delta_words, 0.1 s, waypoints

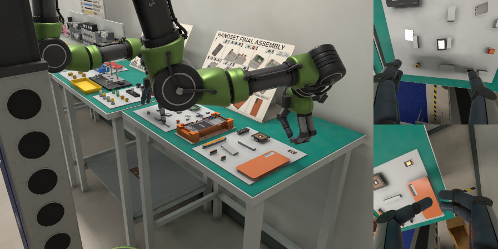R 283 434 811, 0 100 0, 37 0 -93, 10, tips 0 -14 129, 12 13 131, -12 13 131. L -131 490 1176, -8 99 13, 52 15 -84, 126, tips 0 75 146, 12 -74 147, -12 -74 147. Base. Camera 527, -1 43 90, 100 2 0

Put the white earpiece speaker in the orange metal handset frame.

R right 0 close 1t500500500i500499500m500499500 L down 6 away 2 tipaway 0t500500500i500500500m500500500 B500500500
